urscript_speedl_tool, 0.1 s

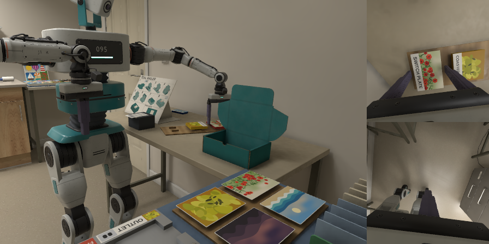R -335 261 838, 0 100 0, -69 0 -73, 0. L 215 374 1442, -1 100 0, -96 -1 -29, 111. Base. Camera 415, 1 26 97, 100 -2 0

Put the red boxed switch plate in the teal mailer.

speedl(in_tool([0.000, 0.000, 0.000, 0.00, 0.00, 0.00]), a=5) # right
rq_move(255) # right
speedl(in_tool([0.010, 0.000, 0.009, 0.00, 0.00, 0.00]), a=5) # left
rq_move(35) # left
set_base([0.000, 0.000, 0.00])
